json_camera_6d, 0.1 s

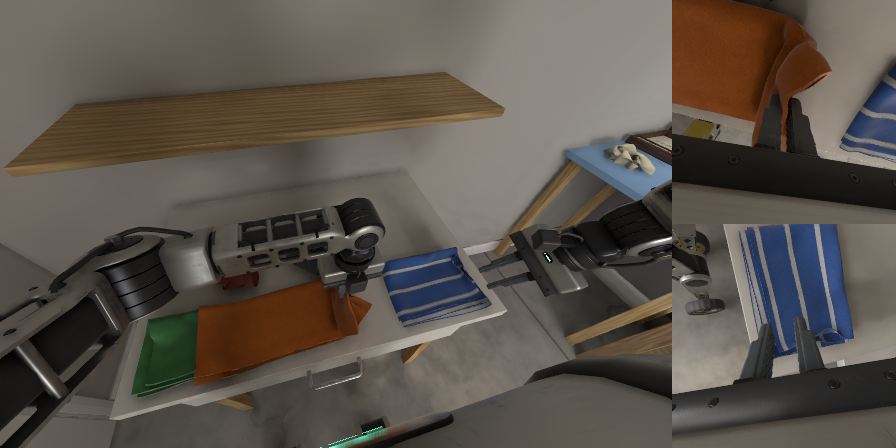R 307 104 474, -49 47 74, -23 -88 41, 22. L 18 140 503, -8 67 74, 96 -15 24, 7. Base. Head -14 49. Camera 1344, 0 -66 -75
{"right": {"position": [0.307, 0.104, 0.474], "rotation": [-0.842, -0.031, -0.538, -0.231, -0.881, 0.412], "gripper": 0.022}, "left": {"position": [0.018, 0.140, 0.503], "rotation": [-0.271, -0.729, 0.629, 0.959, -0.153, 0.236], "gripper": 0.007}, "base": [0.000, 0.000, 0.000], "head": [-0.248, 0.849]}

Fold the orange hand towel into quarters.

{"right": {"position": [0.307, 0.104, 0.474], "rotation": [-0.843, -0.031, -0.538, -0.231, -0.881, 0.412], "gripper": 0.022}, "left": {"position": [0.001, 0.132, 0.487], "rotation": [-0.272, -0.724, 0.634, 0.961, -0.171, 0.217], "gripper": 0.004}, "base": [0.000, 0.000, 0.000], "head": [-0.248, 0.849]}
